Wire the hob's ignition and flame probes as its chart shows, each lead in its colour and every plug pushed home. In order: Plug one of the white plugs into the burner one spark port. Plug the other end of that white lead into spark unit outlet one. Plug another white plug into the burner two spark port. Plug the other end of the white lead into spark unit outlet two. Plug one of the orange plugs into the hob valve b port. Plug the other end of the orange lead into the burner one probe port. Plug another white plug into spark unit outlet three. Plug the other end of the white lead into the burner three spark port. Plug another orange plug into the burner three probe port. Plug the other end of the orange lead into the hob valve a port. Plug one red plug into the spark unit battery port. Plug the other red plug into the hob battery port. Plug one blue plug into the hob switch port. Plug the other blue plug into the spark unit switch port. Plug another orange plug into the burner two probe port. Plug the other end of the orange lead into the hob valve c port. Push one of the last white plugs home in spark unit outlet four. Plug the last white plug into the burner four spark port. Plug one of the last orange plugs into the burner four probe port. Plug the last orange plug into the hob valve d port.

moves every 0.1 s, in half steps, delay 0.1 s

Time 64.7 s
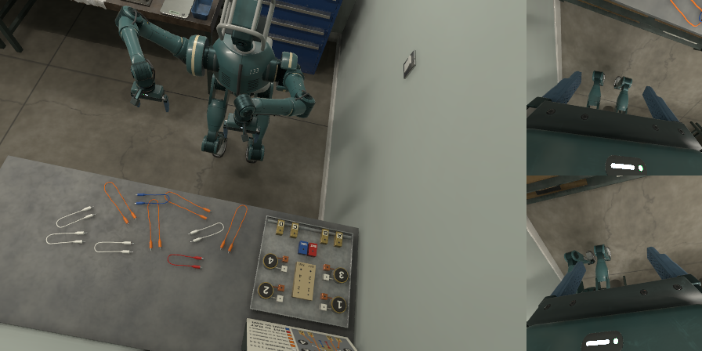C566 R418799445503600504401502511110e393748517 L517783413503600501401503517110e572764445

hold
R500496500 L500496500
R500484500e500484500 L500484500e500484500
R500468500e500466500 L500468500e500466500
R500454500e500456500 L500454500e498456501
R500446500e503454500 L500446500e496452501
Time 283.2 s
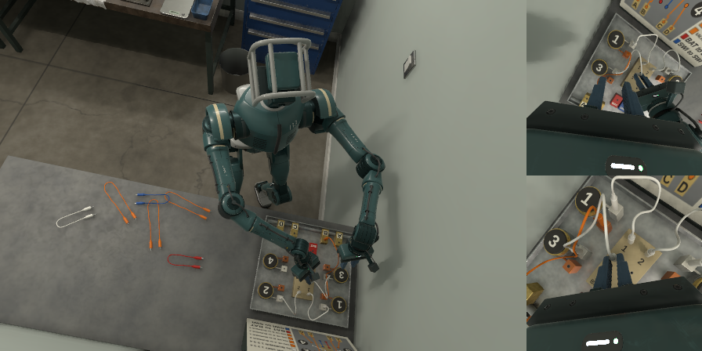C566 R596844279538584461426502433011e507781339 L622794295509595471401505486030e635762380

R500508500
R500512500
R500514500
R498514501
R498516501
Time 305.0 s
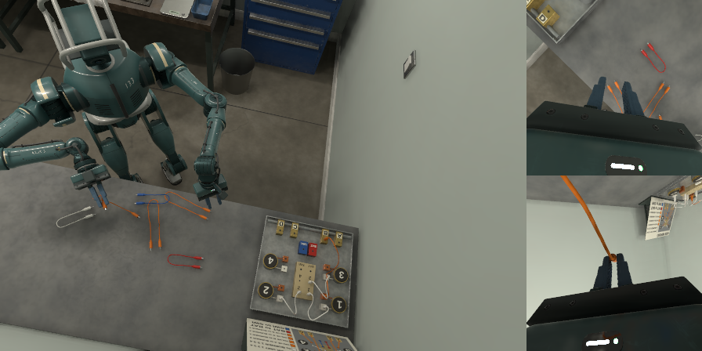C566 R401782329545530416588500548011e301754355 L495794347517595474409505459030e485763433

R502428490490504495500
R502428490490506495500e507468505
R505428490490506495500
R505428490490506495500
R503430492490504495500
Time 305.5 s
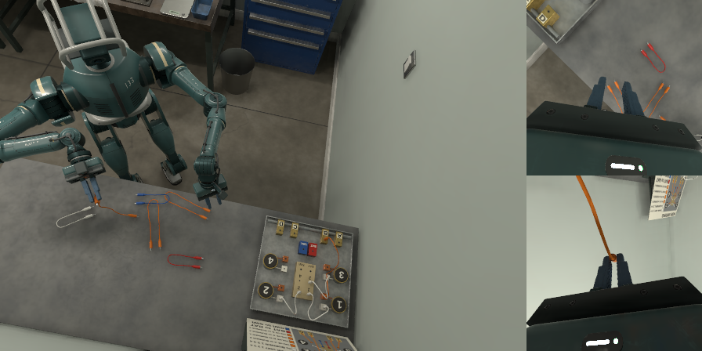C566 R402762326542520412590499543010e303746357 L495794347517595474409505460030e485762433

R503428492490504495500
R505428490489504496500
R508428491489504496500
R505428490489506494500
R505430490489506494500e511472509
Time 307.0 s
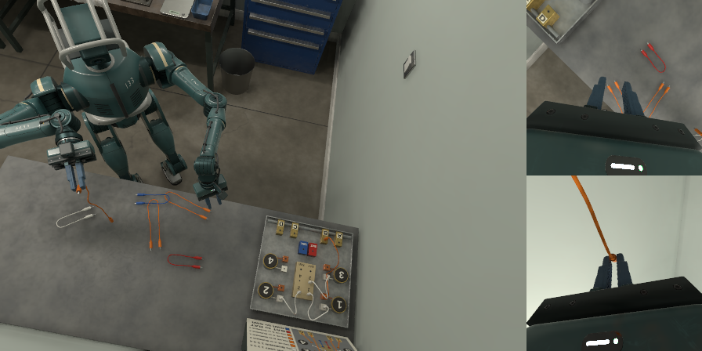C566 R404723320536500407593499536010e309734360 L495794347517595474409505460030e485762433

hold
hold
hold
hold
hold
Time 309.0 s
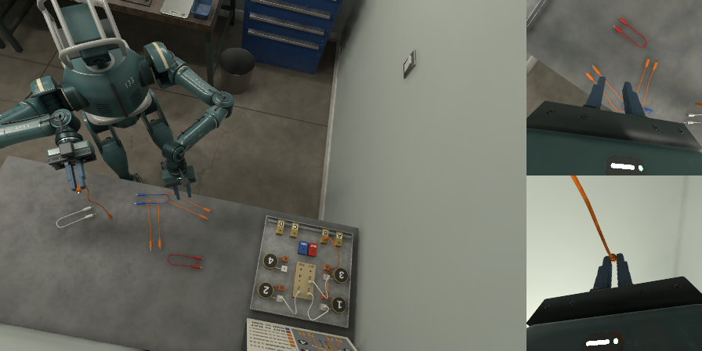C566 R405723320536500407593499536010e309734360 L463802356515590459403506478032e491769440

L438518508494510500500
L437520509496510498505
L438518508496508498500
L440518507494508500497
L437518504494510500500
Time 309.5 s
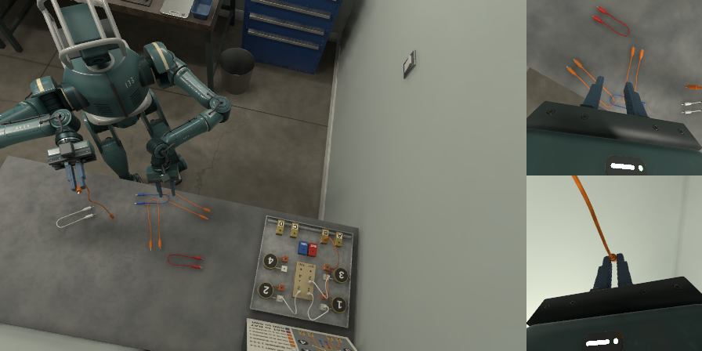C566 R404723320536500407593499536010e309734360 L447807358512588454401506486037e489773436

L439518503496510501500
L440518501496508501500e478504477
L439520500496508498500
L438520498496508498500
L439522497496508501504
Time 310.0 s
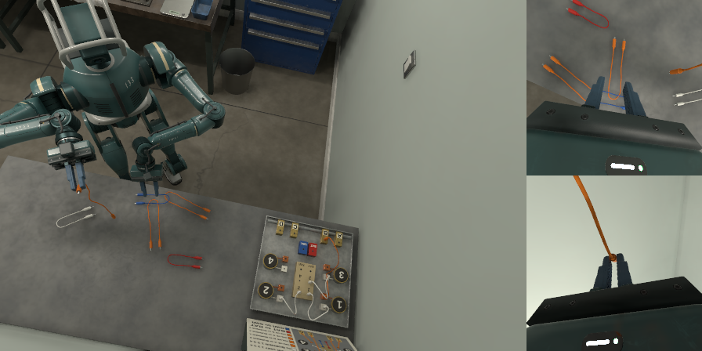C566 R405723320536500407593499536010e309734360 L430813358509585449400507494034e483775430

L441522496496508501500
L441522496497508500500
L439520494497506500500
L441520493497506500500
L448518492497506500500e466506479
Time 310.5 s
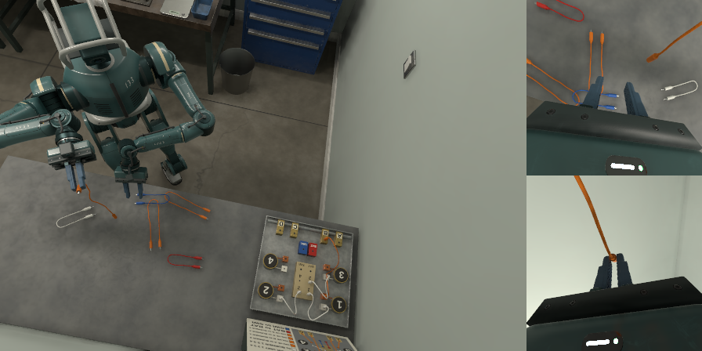C566 R404723320536500407593499536010e309734360 L413819357505584445400506501038e473779422

L457516492497506500503
L466512495
L476508497498502501495
L490504498
hold
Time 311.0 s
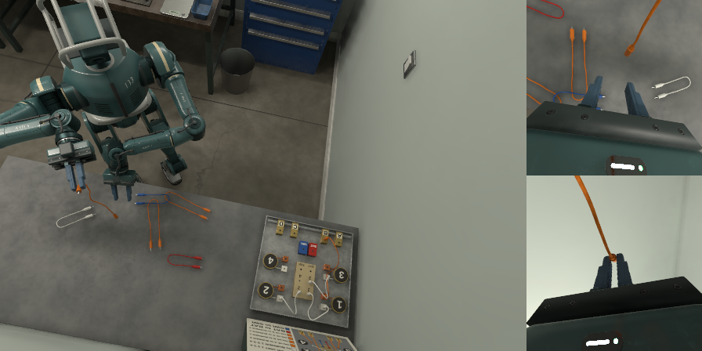C566 R404723320536500407593499536010e309734360 L402823355503583444400507505038e465781418

L500500500
hold
hold
hold
hold
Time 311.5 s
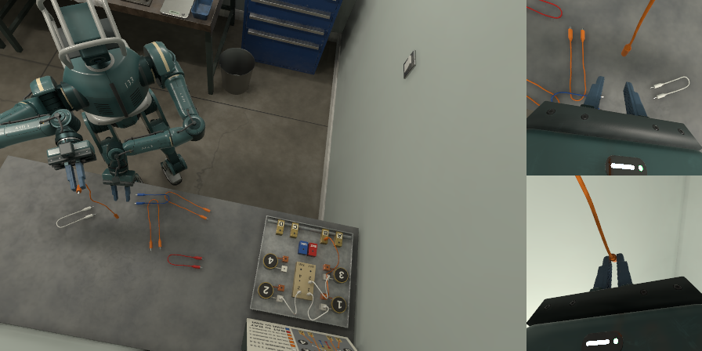C566 R404723320536500407593499536010e309734360 L402823355503582443400506505036e465781418

hold
hold
hold
hold
hold
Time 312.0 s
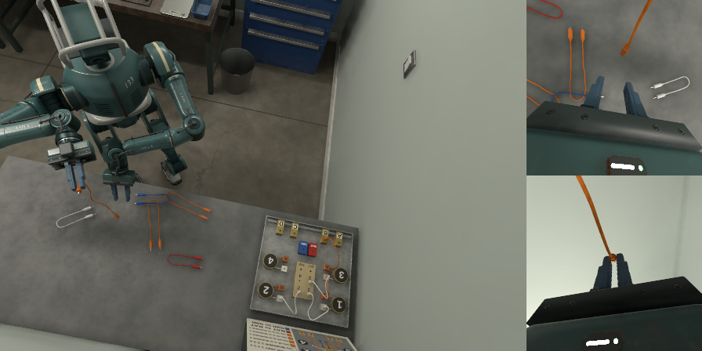C566 R404723320536500407593499536010e309734360 L402823355503582443400506505036e465781418

hold
hold
hold
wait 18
L499502496
L498504489
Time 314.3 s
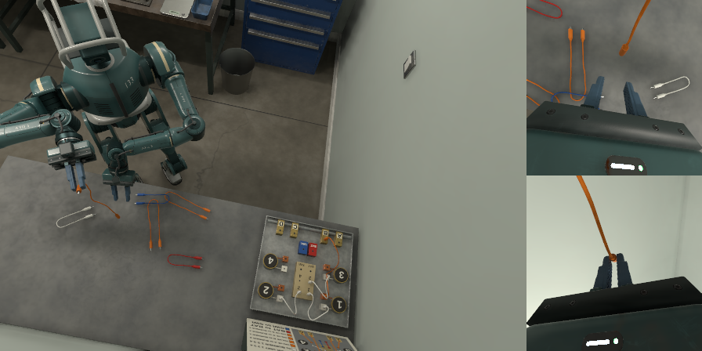C566 R404723320536500407593499536010e309734360 L402823355503582443400506505036e465781418

L497506481497502500500
L498508476494502500503
L495508470
L496506464497500500495
L496504461
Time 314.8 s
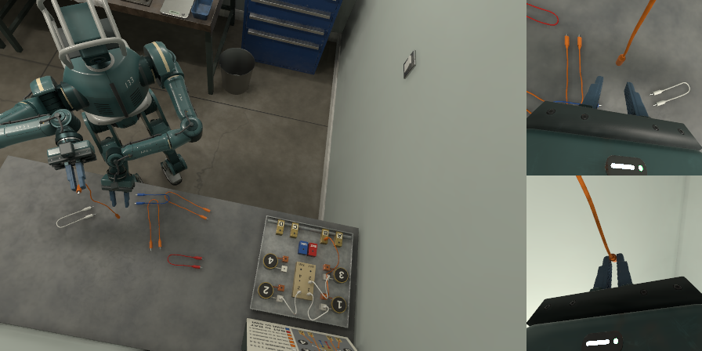C566 R405723320536500407593499536010e309734360 L401825348502581441400507505039e463783417

L496502461498500501495
L497500466
L499500472
L499498480
L500498487
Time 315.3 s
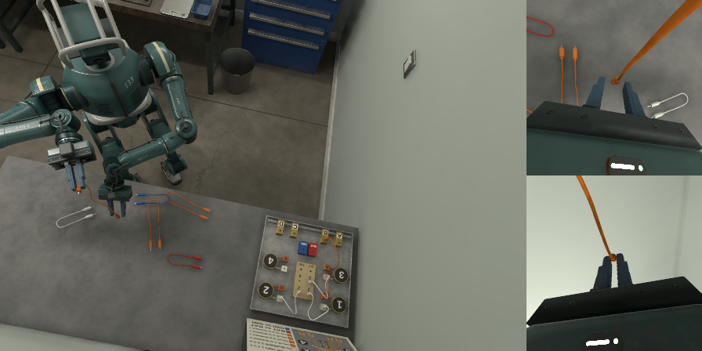C566 R404723320536500407593499536010e309734360 L400825339502581441400506505033e458783415

L499500493
L500500497
hold
hold
L500500500500500500468
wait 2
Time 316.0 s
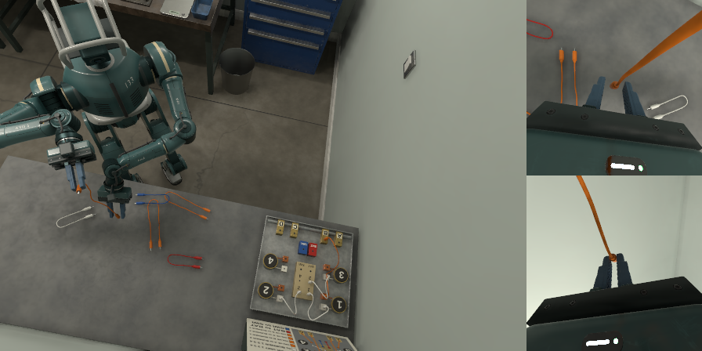C566 R404723320536500407593499536010e309734360 L400825337502580441400506505031e457783414

hold
hold
hold
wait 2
R497504497501504502500 L504498499
R493510492505508503500 L509496498500498500500
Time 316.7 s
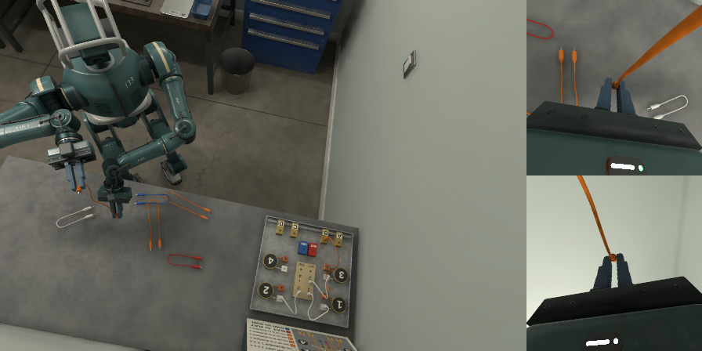C566 R404723320536500407593499536010e309734360 L400825337502581441400506505011e457783414

R491516489511512504500 L514494498
R488520486514516504500 L517492498500498500500
R487526482517522504500 L520490496500496500500e511486501
R485530479521524506500 L523490496
R483530480521526506500 L526490496502496499500
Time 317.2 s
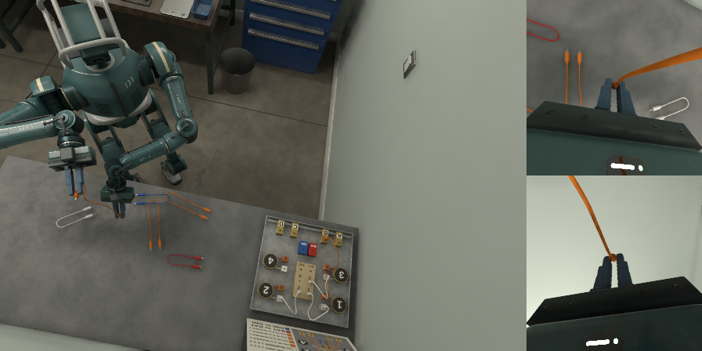C566 R401729317523511403597499523010e313733359 L404823337503580441400506503011e459781415

R483530483521526503500 L526490496
R484532485523526502500 L526490496500496500500
R486530483523524502500 L523490496500496500500
R486530483521526500500 L521490497500496500500
R487530485521526500500e528492499 L524490498500496500500
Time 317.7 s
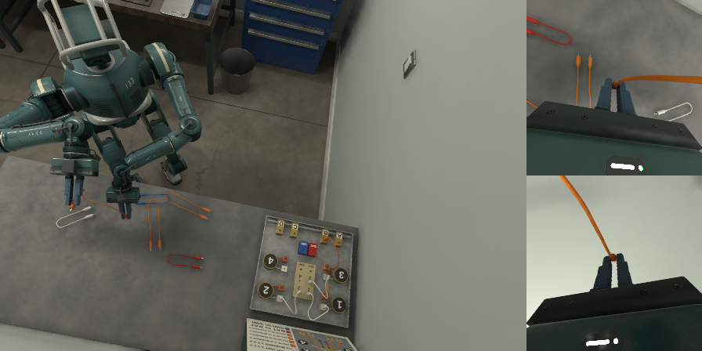C566 R396738312499532405600500499010e321731359 L411821336505581441400506500011e462780416

R490530488521524497500e527484503 L524490498502496499500
R490528488521526497500e524482506 L523488496
R491528489520524496500e525484508 L523490496500496500500
R492528491522524495500e523486509 L523490496
R492528494523526493500e525486510 L523490496500496500500
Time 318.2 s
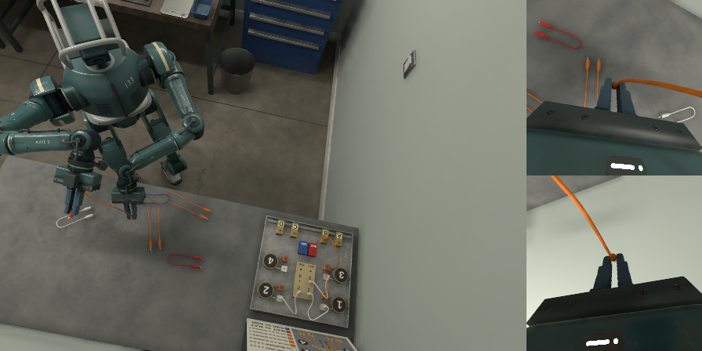C566 R392747309478550417597501475010e328728360 L417818335508581442400507497011e465778417

R493526495522526492500e523486509 L523490496500496500500
R493526495519524491500e522490507 L523490499
R496528495519524491500e522492507 L521490497500498500500
R497528497519524489500e524494506 L523490496502496499500
R497526497519524489500e522496505 L523490496500496500500
